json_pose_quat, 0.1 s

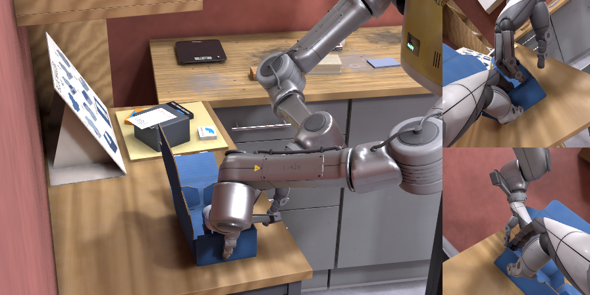R 589 172 78, 34 9 -94, 91 23 35, 44, tips 14 21 134, 25 80 135, 6 81 135, -11 82 131. L 665 193 32, -1 -12 -99, 4 99 -12, 5, tips 17 -41 134, 24 -62 135, 7 -62 135, -11 -62 131. Base. Camera 984 1333 911, -23 -85 -47, -96 27 -1
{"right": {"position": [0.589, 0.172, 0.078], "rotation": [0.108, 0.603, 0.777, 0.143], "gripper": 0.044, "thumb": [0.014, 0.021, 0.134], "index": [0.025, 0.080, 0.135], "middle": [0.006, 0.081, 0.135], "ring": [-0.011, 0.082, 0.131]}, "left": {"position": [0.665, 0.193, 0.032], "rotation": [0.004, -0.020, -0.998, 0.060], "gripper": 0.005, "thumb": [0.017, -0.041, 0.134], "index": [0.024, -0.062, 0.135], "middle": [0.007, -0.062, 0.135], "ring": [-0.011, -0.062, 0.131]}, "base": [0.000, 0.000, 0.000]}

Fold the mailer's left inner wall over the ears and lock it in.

{"right": {"position": [0.589, 0.172, 0.076], "rotation": [0.108, 0.603, 0.778, 0.142], "index": [0.025, 0.080, 0.136]}, "left": {"position": [0.664, 0.192, 0.043], "rotation": [0.006, -0.024, -0.998, 0.055], "gripper": 0.000, "thumb": [0.017, -0.051, 0.130], "index": [0.024, -0.056, 0.133], "middle": [0.007, -0.059, 0.134]}}
